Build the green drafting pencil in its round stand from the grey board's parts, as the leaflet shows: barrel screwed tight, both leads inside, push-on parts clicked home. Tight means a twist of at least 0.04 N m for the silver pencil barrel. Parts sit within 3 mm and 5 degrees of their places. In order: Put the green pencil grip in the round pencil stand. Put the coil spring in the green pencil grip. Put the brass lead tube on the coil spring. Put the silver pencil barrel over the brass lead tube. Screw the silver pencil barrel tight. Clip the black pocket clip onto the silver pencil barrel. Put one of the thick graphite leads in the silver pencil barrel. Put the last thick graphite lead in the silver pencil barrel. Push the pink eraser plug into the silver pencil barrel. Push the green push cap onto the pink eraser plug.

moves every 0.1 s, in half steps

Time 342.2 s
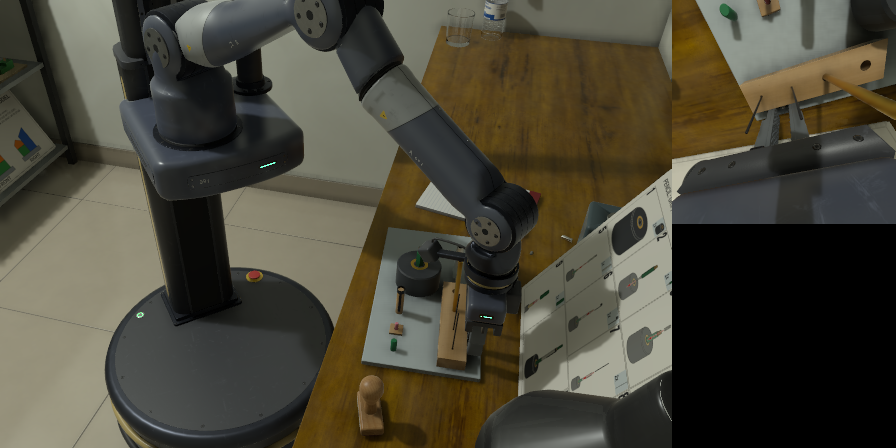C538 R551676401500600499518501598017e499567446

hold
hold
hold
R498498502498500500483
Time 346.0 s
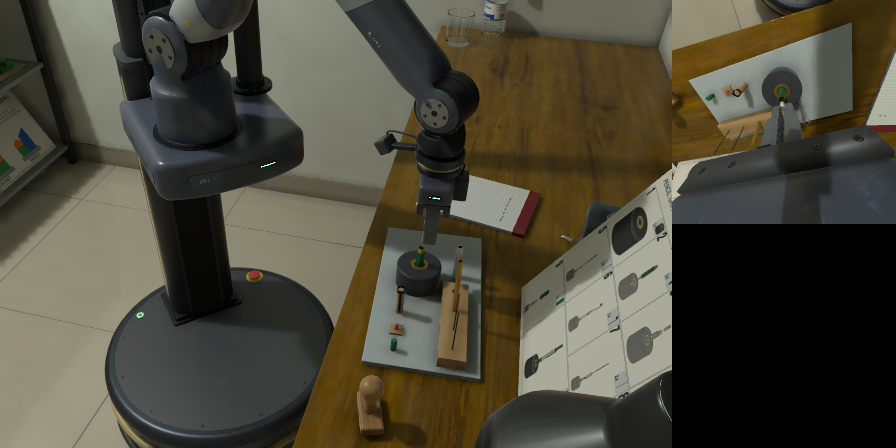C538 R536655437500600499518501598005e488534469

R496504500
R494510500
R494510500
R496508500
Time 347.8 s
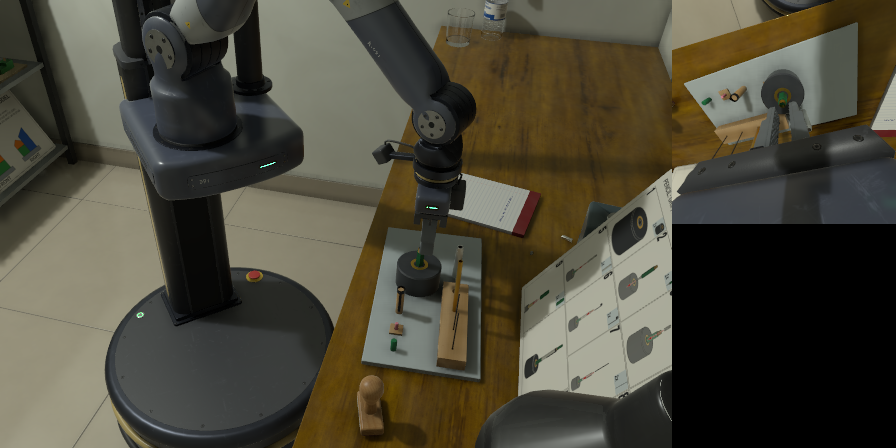C538 R536659437500600499518501598017e489536468

R504460490
R512446474
R523444456
R529452442
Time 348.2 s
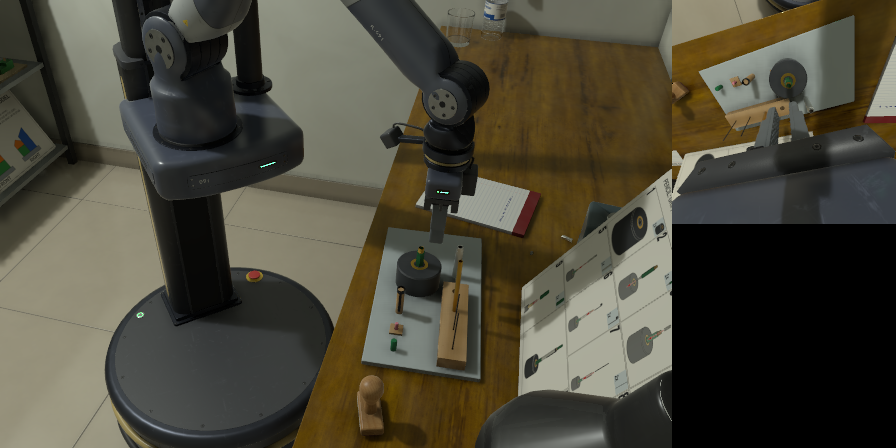C538 R539649431500600499518501598017e487533468

R529468440
R527482444
R521496456
R514508474
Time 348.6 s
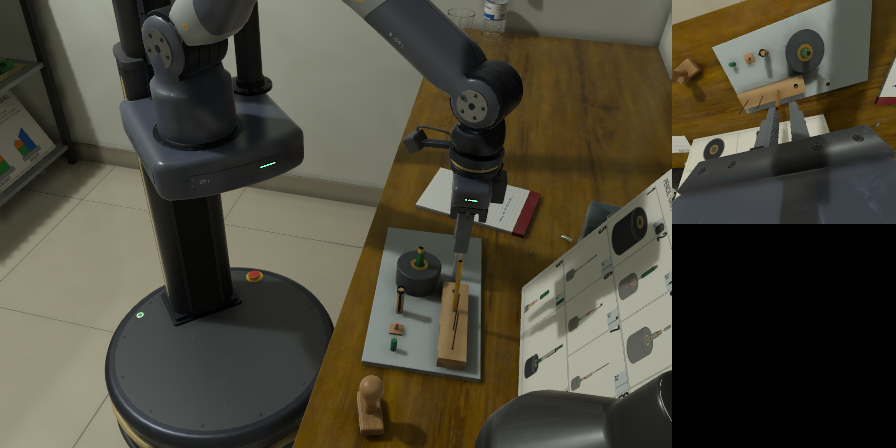C538 R545645420500600499518501598017e489538462

R506510486
hold
hold
hold
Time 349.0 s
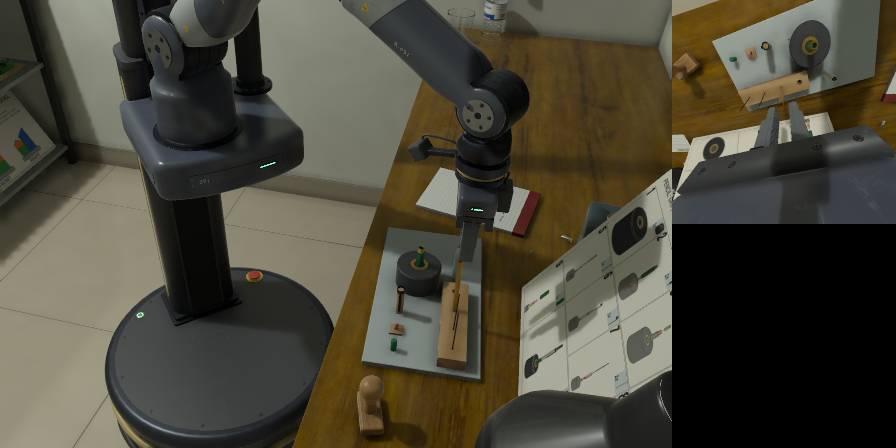C538 R546646418500600499518501598017e490540461

hold
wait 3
R496510498496500496500
R496522494492500494500
R496538496
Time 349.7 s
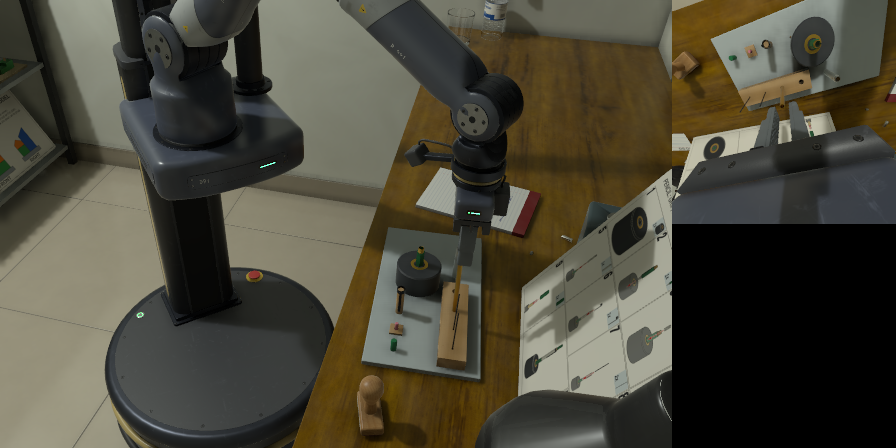C538 R546649417502600496518503598017e490540461

R498548498
R498536500
R498516500
hold
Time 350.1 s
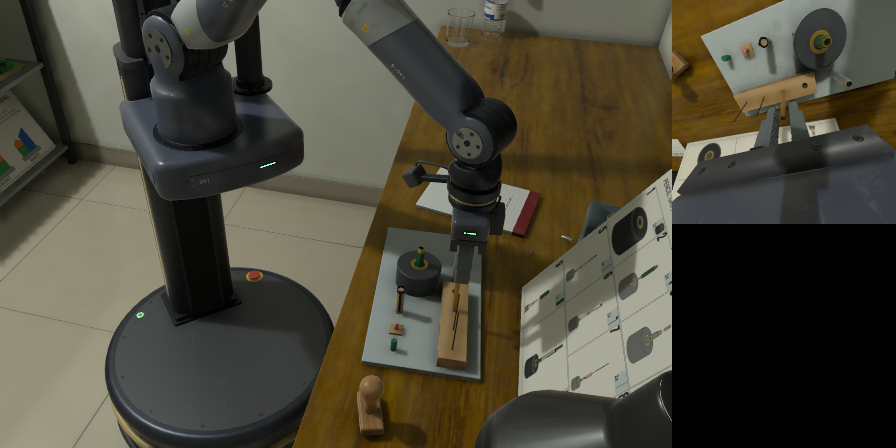C538 R546656417502600496518504598017e492544459

hold
R496498502500500500482
hold
hold
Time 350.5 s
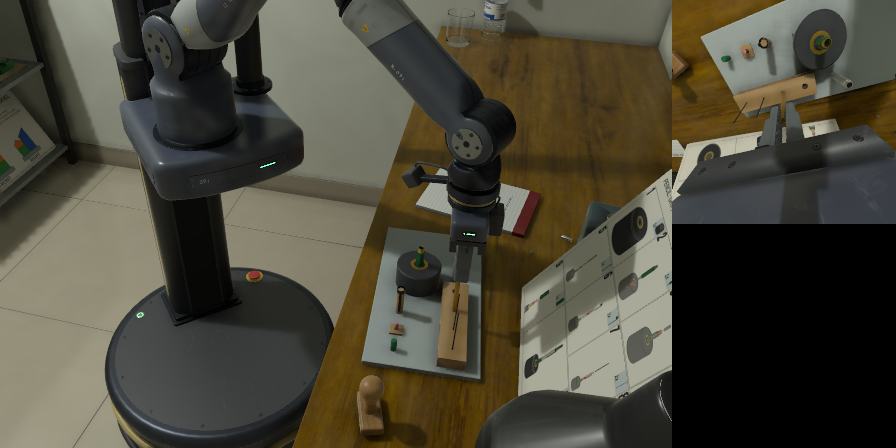C538 R546657417502600496518504598007e492544459

R498498500
hold
hold
R498480502
R496458504
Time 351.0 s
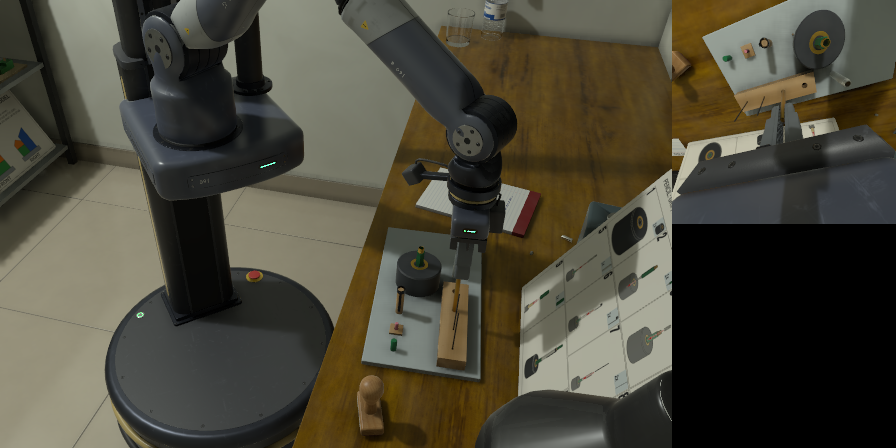C538 R546654417502600496518504598006e492543460

R492432512
R486418526502500502500
R475422548504500502500
R465438564
